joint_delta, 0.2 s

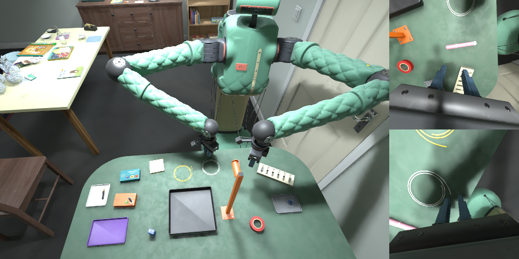R joints 107 55 -126 128 84 -67 121, 594 -254 837, 0 0 -100, -77 -64 0, 19. L joints 104 22 -106 103 100 -77 -37, 723 -56 963, 0 0 -100, -91 42 0, 37. Torso joints 621. Camera 1202 -312 1736, -66 -1 -75, -1 100 -1

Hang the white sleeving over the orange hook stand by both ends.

R494498499497495503501495 L500500500500500500501500
